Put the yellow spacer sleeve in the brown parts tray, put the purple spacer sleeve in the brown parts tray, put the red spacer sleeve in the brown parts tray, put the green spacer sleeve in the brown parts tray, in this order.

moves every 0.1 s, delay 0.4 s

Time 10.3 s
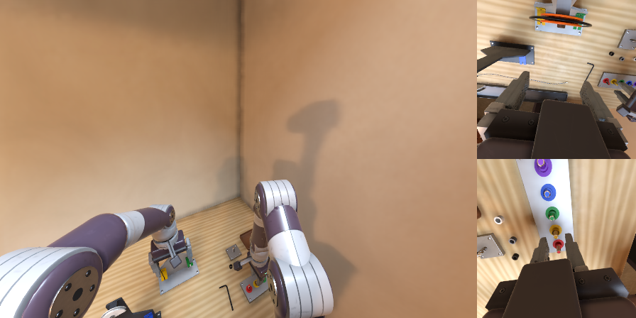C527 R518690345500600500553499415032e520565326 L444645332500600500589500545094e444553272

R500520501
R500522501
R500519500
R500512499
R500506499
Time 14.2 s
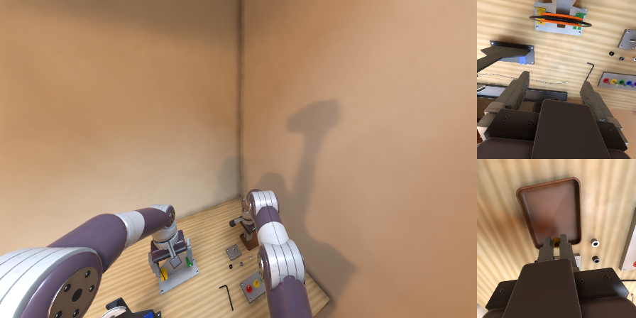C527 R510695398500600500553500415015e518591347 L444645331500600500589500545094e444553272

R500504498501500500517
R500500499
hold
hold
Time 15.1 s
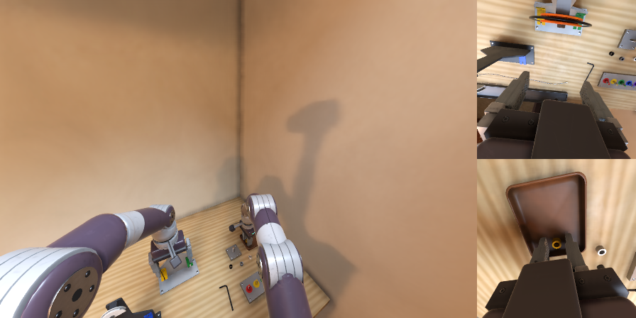C527 R509703397500600500553500415032e517595349 L444645331500600500589500545094e444553272

R511464485
R520472474
R528485465
R533494460
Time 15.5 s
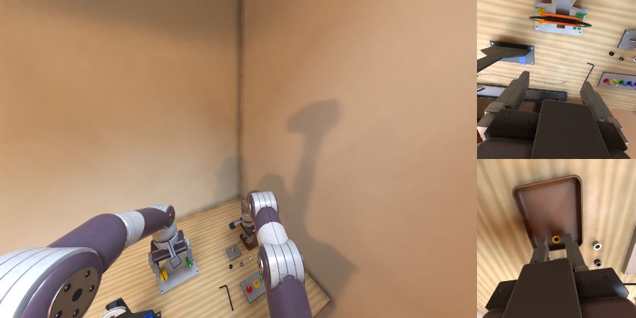C527 R510694396500600501553501415032e518588346 L444645331500600500589500545094e444553271

R534498459
R534499458
R533499458
R531501462
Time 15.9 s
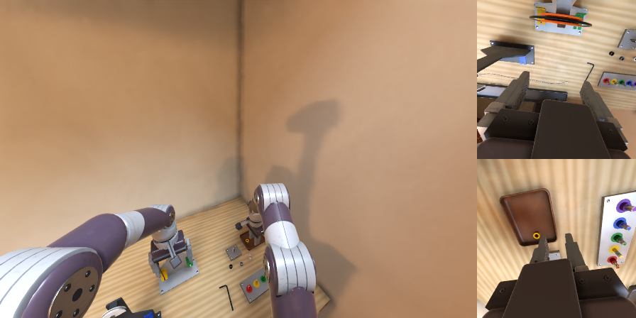C527 R522687384500600501553501415032e525576338 L444645331500600500589500545094e444553272

R526503467
R519507476
R512509485
R505506492
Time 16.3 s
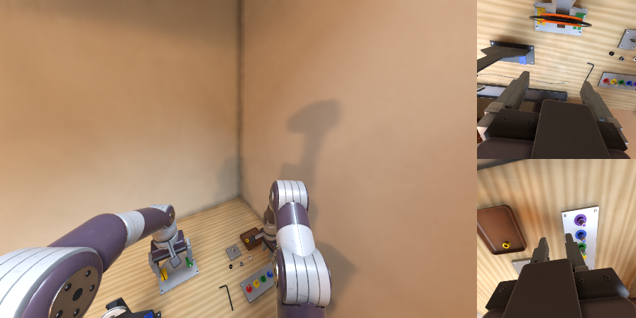C527 R536687367500600501553501415032e533569332 L444645332500600500589500545094e444553272

hold
hold
hold
R500509498
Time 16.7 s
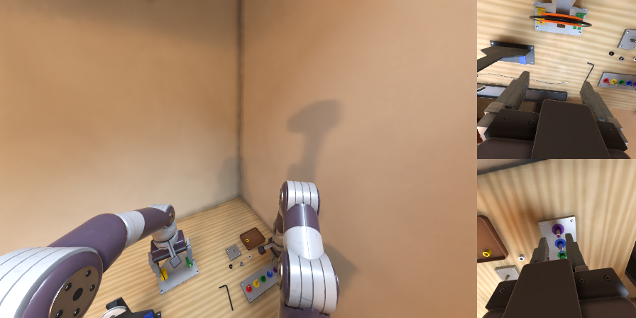C527 R542690361500600500553500415032e537570331 L444645332500600500589500545094e444553272

R501519498
R501521499
R500518500500500500500
R500512499
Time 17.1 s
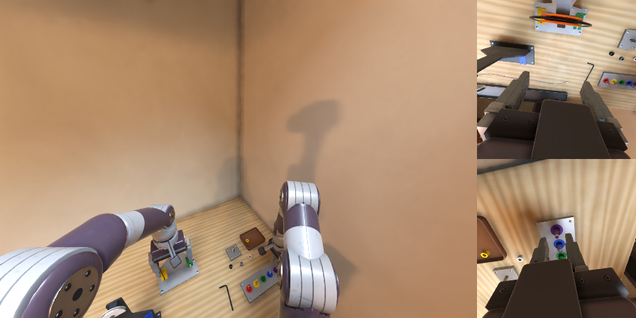C527 R542692360500600500553500415032e537571332 L444645332500600500589500545094e444553272

R499506498
hold
hold
R500499499
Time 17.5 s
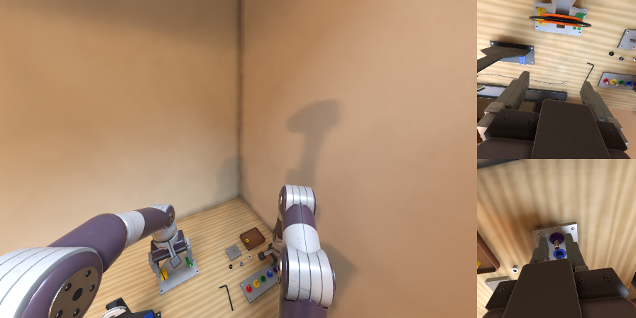C527 R542700360500600499553499415032e538577336 L444645331500600500589500545094e444553272

R500499499500500500478
hold
hold
hold
hold
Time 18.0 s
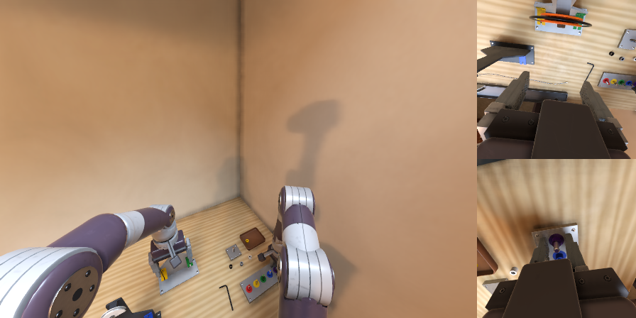C527 R542701360500600500553500415032e538578336 L444645331500600500589500545094e444553272

hold
R500493499
R500485499
R500475499
R498468501
R490469512
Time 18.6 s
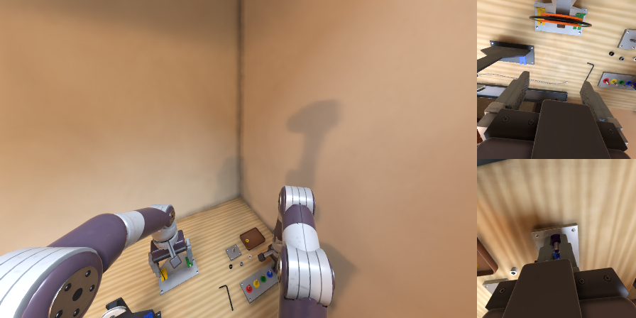C527 R542700360500600500553500415015e538577336 L444645331500600500589500545094e444553272

R482475526
R476486536
R473496541
R471501542
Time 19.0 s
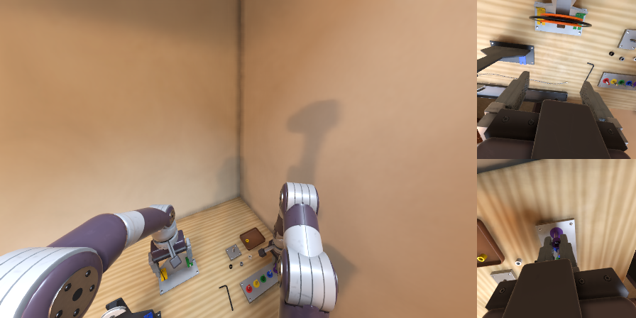C527 R541689361500600500553500415015e536569331 L444645331500600500589500545094e444553272

R471502542
R471502541
R472504541
R476511535
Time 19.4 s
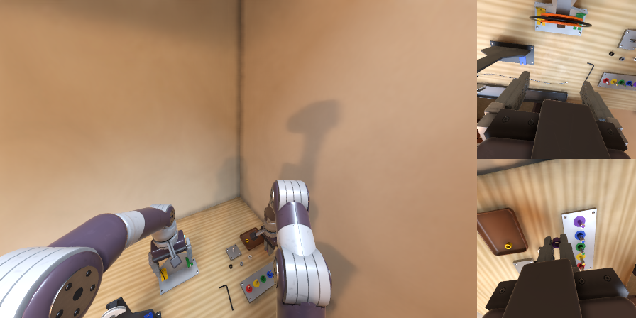C527 R531685377501600499553499415015e529573336 L444645332500600500589500545094e444553272

R481518527
R489521516
R496518506
R499510500
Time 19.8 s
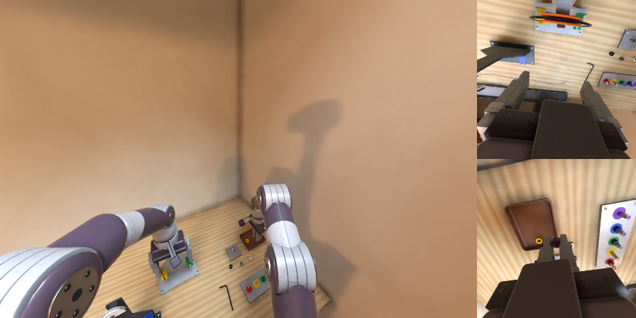C527 R519687394500600499553499415015e522584345 L444645331500600500589500545094e444553272

hold
R499500498
hold
hold
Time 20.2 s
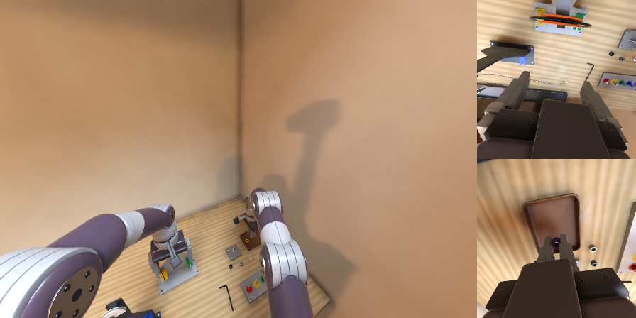C527 R515695400500600499553499415015e521592348 L444645331500600500589500545094e444553271

hold
R500506499
R499514498
R499516498
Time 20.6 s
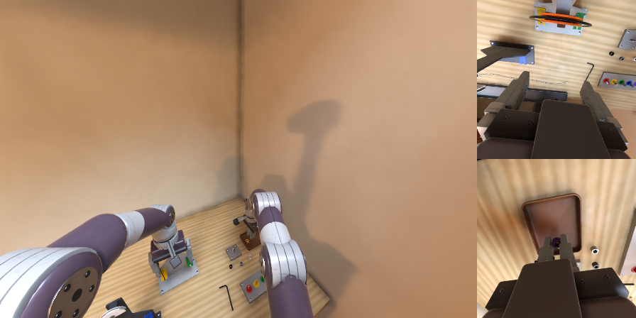C527 R514695400500600500553500415015e521592348 L444645331500600500589500545094e444553272

R500512499
R500507500
R500503499501500500517
hold
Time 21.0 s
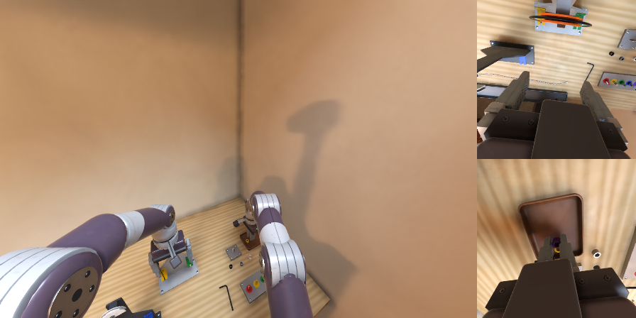C527 R514700400500600499553499415015e520596349 L444645331500600500589500545094e444553272

hold
hold
hold
hold
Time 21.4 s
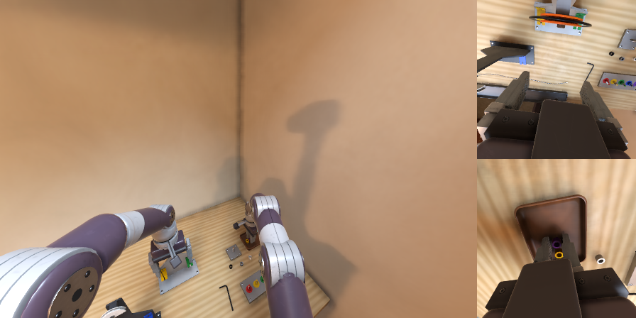C527 R515703400500600500553500415032e520597350 L444645331500600500589500545094e444553272

R499488499
R499477498
R499466491
R498464481
R496472467
R495485454
